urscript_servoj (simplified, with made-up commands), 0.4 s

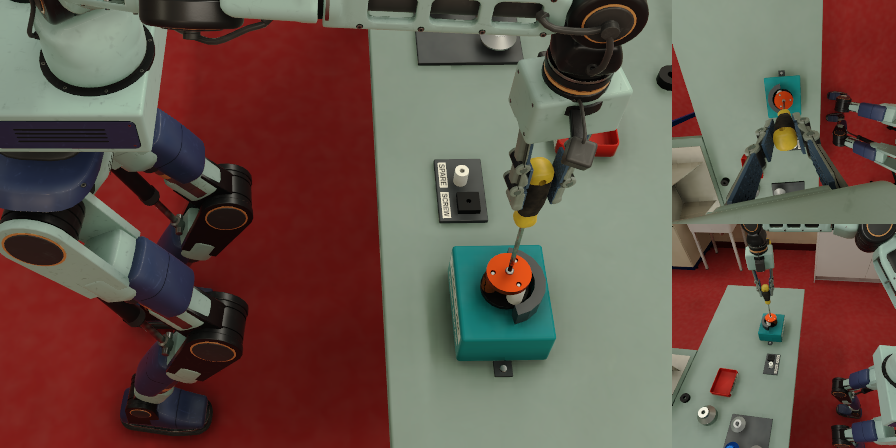R joints 58 54 67 65 -48 89 -103, 561 -269 1049, -2 0 -100, -98 -21 2, 31. Torso joints 341. Base. Camera 337 -857 1891, 1 54 -84, 100 0 1
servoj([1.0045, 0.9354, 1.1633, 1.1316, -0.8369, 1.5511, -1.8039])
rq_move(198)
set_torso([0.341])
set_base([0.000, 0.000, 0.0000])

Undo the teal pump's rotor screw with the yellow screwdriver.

servoj([1.0074, 0.9317, 1.1733, 1.1202, -0.8359, 1.5587, -1.9021])
rq_move(255)
set_base([0.000, 0.000, 0.0001])
